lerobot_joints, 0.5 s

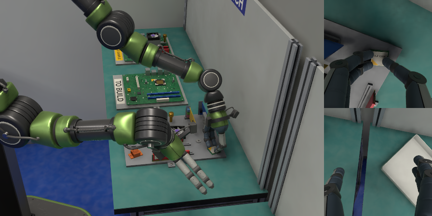R joints -3 22 82 38 -92 50, 697 -106 166, 60 13 -79, 52 -82 26, 126, tips 0 -75 146, 12 74 147, -12 74 147. L joints 2 40 33 39 -52 109, 712 188 18, 0 0 -100, 65 -76 0, 16, tips 0 17 145, 12 -16 146, -12 -16 146. Torso joints 712. Base. Camera 806 -868 920, -21 79 -58, 96 27 2
{"right_j1.pos": -3.2, "right_j2.pos": 22.3, "right_j3.pos": 82.3, "right_j4.pos": 38.1, "right_j5.pos": -92.4, "right_j6.pos": 49.6, "right_grip.pos": 100, "right_thumb_x.pos": 0.0, "right_thumb_y.pos": -74.9, "right_thumb_z.pos": 145.6, "right_index_x.pos": 11.5, "right_index_y.pos": 73.6, "right_index_z.pos": 146.7, "right_middle_x.pos": -11.5, "right_middle_y.pos": 73.6, "right_middle_z.pos": 146.7, "left_j1.pos": 2.0, "left_j2.pos": 39.6, "left_j3.pos": 33.1, "left_j4.pos": 39.5, "left_j5.pos": -52.2, "left_j6.pos": 109.5, "left_grip.pos": 13, "left_thumb_x.pos": 0.0, "left_thumb_y.pos": 16.7, "left_thumb_z.pos": 145.1, "left_index_x.pos": 11.5, "left_index_y.pos": -16.4, "left_index_z.pos": 146.4, "left_middle_x.pos": -11.5, "left_middle_y.pos": -16.4, "left_middle_z.pos": 146.4, "t1.pos": 712.0, "forward.pos": 0.0, "left.pos": 0.0, "turn_left.pos": 0.0}

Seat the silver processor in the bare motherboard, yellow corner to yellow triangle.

{"right_j1.pos": -3.2, "right_j2.pos": 22.3, "right_j3.pos": 82.4, "right_j4.pos": 38.1, "right_j5.pos": -92.4, "right_j6.pos": 49.6, "right_grip.pos": 100, "right_thumb_x.pos": 0.0, "right_thumb_y.pos": -74.8, "right_thumb_z.pos": 145.6, "right_index_x.pos": 11.5, "right_index_y.pos": 73.6, "right_index_z.pos": 146.8, "right_middle_x.pos": -11.5, "right_middle_y.pos": 73.6, "right_middle_z.pos": 146.8, "left_j1.pos": 2.0, "left_j2.pos": 38.0, "left_j3.pos": 37.6, "left_j4.pos": 38.0, "left_j5.pos": -54.5, "left_j6.pos": 111.8, "left_grip.pos": 0, "left_thumb_x.pos": 0.0, "left_thumb_y.pos": 6.9, "left_thumb_z.pos": 141.0, "left_index_x.pos": 11.5, "left_index_y.pos": -6.5, "left_index_z.pos": 143.2, "left_middle_x.pos": -11.5, "left_middle_y.pos": -6.5, "left_middle_z.pos": 143.2, "t1.pos": 711.9, "forward.pos": 0.0, "left.pos": 0.0, "turn_left.pos": 0.0}
